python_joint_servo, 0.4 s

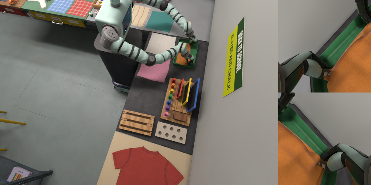R joints 67 15 -60 56 48 -72 80, 632 -16 28, 0 0 -100, 100 1 0, 0, tips 16 37 102, 18 50 105, 4 45 105. L joints 57 36 -53 72 53 -68 69, 632 177 27, -1 -1 -100, -100 -1 1, 0, tips 14 -33 105, 18 -41 105, 3 -38 103. Torso joints 264. Base. Camera 467 -766 1049, -16 32 -93, 96 29 -6
right.servo_j([1.177, 0.258, -1.045, 0.980, 0.844, -1.259, 1.392])
right.gripper.move(0.000)
right.move_thumb(0.016, 0.037, 0.102)
right.move_index(0.018, 0.050, 0.105)
right.move_middle(0.004, 0.045, 0.105)
left.servo_j([0.994, 0.631, -0.928, 1.256, 0.931, -1.195, 1.197])
left.gripper.move(0.000)
left.move_thumb(0.014, -0.033, 0.105)
left.move_index(0.018, -0.041, 0.105)
left.move_middle(0.003, -0.038, 0.103)
torso.move(0.264)
base.move(0.000, 0.000, 0.000)

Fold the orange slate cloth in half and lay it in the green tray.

right.gripper.move(0.021)
right.move_thumb(0.012, 0.022, 0.105)
right.move_index(0.018, 0.055, 0.105)
right.move_middle(0.004, 0.055, 0.105)
left.move_thumb(0.019, -0.072, 0.080)
left.move_index(0.014, -0.014, 0.088)
left.move_middle(0.004, -0.029, 0.097)
